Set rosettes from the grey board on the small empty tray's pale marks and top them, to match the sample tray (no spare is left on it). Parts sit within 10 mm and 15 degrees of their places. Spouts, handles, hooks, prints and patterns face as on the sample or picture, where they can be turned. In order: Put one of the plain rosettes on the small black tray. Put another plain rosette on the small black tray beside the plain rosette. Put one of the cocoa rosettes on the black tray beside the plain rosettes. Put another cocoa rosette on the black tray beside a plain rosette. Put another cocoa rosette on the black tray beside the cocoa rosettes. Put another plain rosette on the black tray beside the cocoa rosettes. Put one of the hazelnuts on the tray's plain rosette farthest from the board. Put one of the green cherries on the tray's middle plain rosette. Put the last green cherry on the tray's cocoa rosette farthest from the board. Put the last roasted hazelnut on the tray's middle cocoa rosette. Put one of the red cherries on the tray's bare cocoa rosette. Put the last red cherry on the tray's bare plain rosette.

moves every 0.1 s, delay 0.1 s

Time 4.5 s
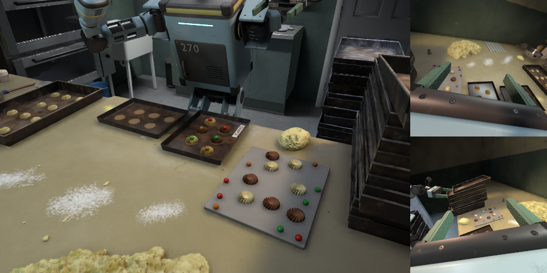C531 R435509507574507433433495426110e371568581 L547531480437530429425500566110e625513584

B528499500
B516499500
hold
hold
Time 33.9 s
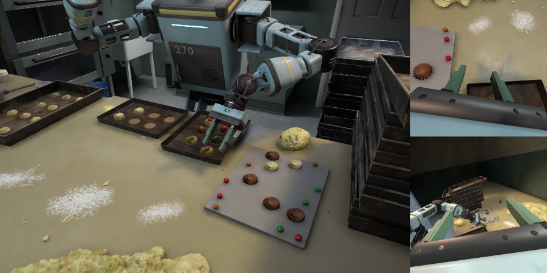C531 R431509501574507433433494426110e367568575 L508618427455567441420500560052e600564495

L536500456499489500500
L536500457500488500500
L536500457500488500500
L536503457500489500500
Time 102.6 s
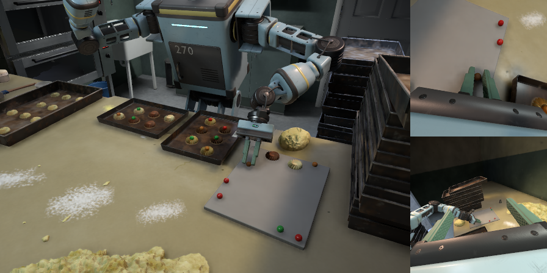C531 R431509501574507433433494426110e367568575 L532631428475570433406500535015e608566502

hold
L500495500
L499489501500500500497
L494482506500502500496
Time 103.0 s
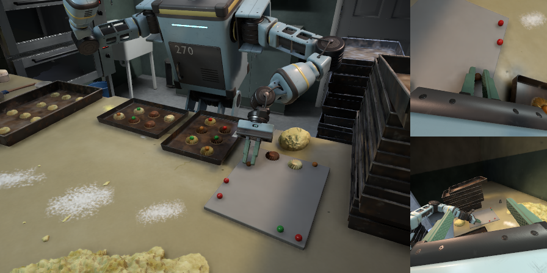C531 R431509501574507433433494426110e367568575 L532630428475570433406500535015e609565502

L487478513500504500509
L477479524500508500500
L467483533500511500500
L462489538500512500500
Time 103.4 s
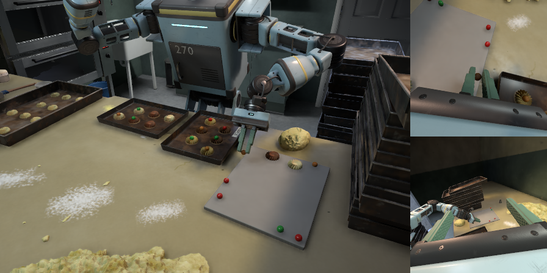C531 R431509501574507433433494426110e367568575 L525621436469570436410500543015e609564503

L461494539501513500500
L462498540501513500500
L461500540500513500500e486504488
L461500540500513500500
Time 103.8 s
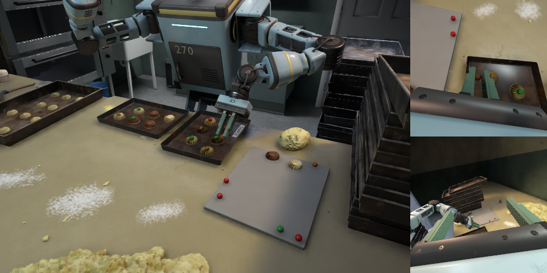C531 R431509501574507433433494426110e367568575 L508619454458571443420500560015e605565498

L461500540500513500500
L461501540500513500500
L462501539500512500500
L461500540501513500500
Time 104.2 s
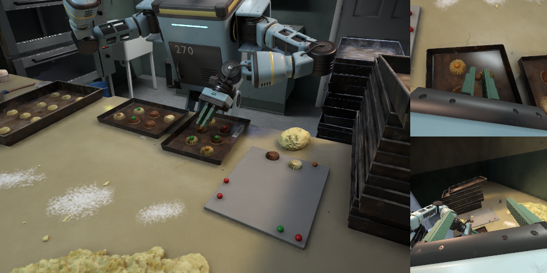C531 R431509501574507433433494426110e367568575 L491619472447570452433500575015e594570492

L461500541501513500500
L462500540500513500500e463508483
L462500540500513500500
L462500540500513500500
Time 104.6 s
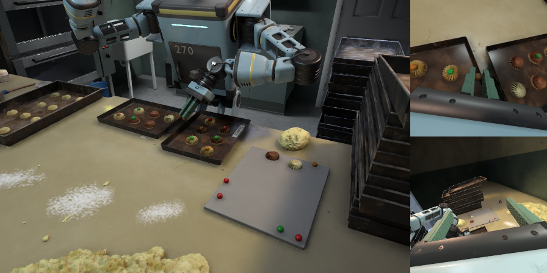C531 R431509501574507433433494426110e367568574 L474619490439571464449500586015e578574485

L462500540500513500500
L461502540500512500500
L462504540500512500500
L465508538500512500500
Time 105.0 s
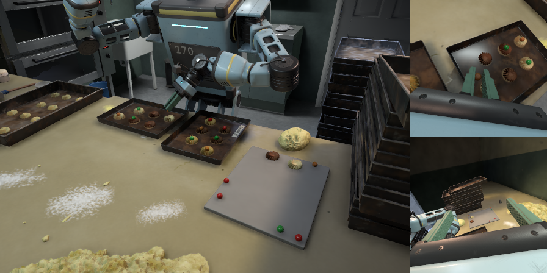C531 R431508501574507433433494426110e367568574 L457619508433571476466500594015e558579481

L469510534500511500500
L474513528500509500500
L480515521500507500500
L488517513500504500500
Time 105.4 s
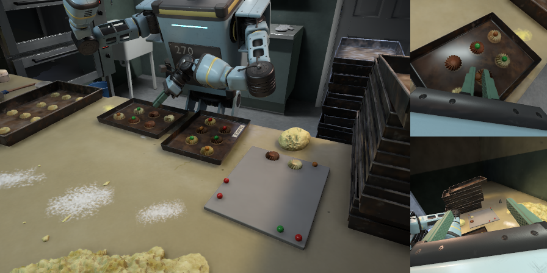C531 R431509501574507433433494426110e367568574 L445624522431571486481501598015e543584483

L495516506501502500500
L499512502
L500507500
L500503499
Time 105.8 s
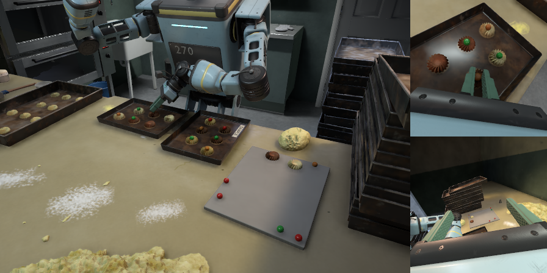C531 R431509501574507433433494426110e367568574 L442630524431571489484500599015e542587484

hold
L500500500
hold
L500500500499500500510
L500500500500500500506
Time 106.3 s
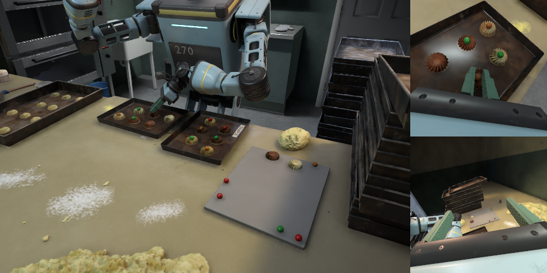C531 R431509501574507433433494426110e367568574 L442631524431571488484500599018e542587484

hold
L500500500500500500500
L500499500
L500495500
L500489499
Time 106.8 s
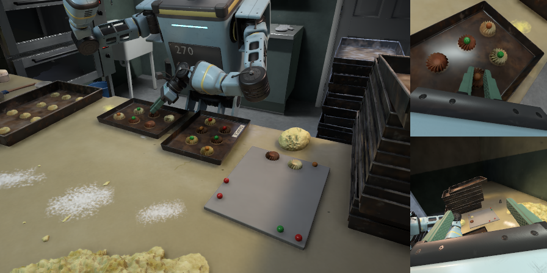C531 R431509501574507433433494426110e367568574 L442630524431571489484500599021e542587484

L504483492500498500500
L509479484500496500500
L515479470500494501500
L520483459500492501505
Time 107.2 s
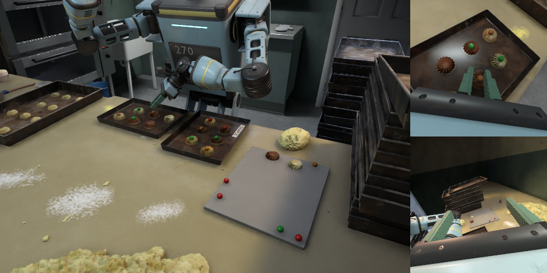C531 R431509501574507433433494426110e367568574 L445623519431571486480500598021e548580481

L524489454499490500500
L525494452499490500500
L525497451500490501500
L525499450500489501500
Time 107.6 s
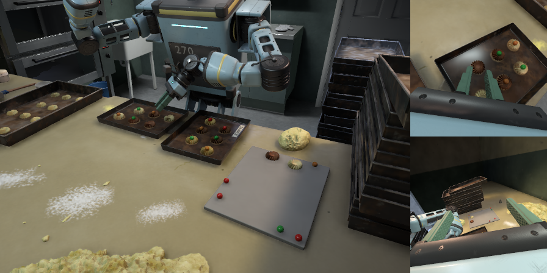C531 R431509501574507433433494426110e367568574 L455618498433570475466501594026e565575481

L525500451499489500500
L525500451499490500500
L525500452499490500500
L526500452499490501500
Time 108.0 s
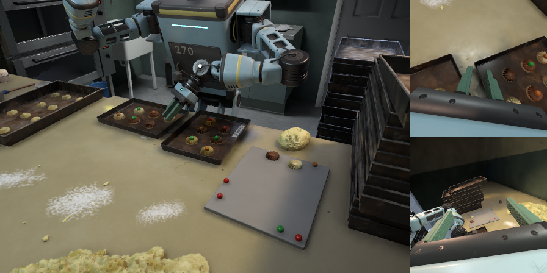C531 R431509501574507433433494426110e367568574 L466618477437570465452501587026e577571484

L525500452500490501500
L525500451500489500500
L525500451499489500500
L526500451499490500500
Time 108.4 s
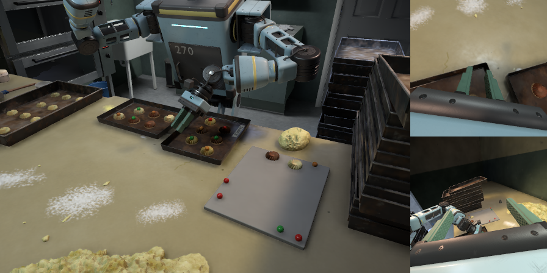C531 R431509501574507433433494426110e367568574 L477618455443569455438501579026e585569486

L526499452499490501500
L525499452500489501500
L525500452500489500500
L525500452499490500500
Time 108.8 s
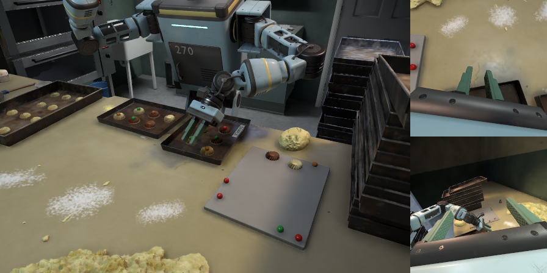C531 R431509501574507433433494426110e367568574 L488618434451568446427500568026e587567487

L526500451499490500500
L526500451499489501500
L525502452499489501500
L524506455499490500500e488499495
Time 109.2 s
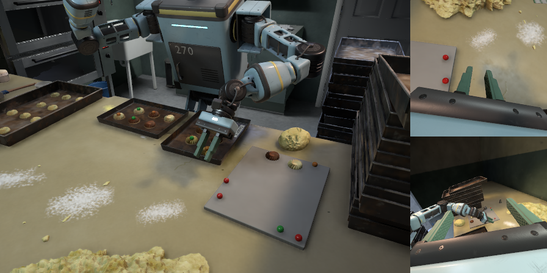C531 R431509501574507433433494426110e367568574 L499618412459567438417500555026e585567486

L520508461499492500500
L516508469500493500500
L512509480500495500500
L507505488
